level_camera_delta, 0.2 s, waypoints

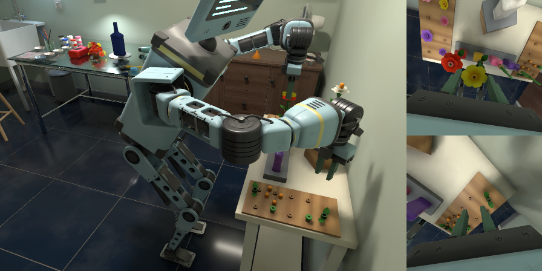R 380 555 644, -1 100 -1, 60 -1 -80, 28. L 337 436 974, 0 100 1, -32 1 -95, 56. Base. Camera 1479, 0 55 84, 100 -1 0

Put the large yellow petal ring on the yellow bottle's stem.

R504544470500485500500 L497506482499501499496 B499500500
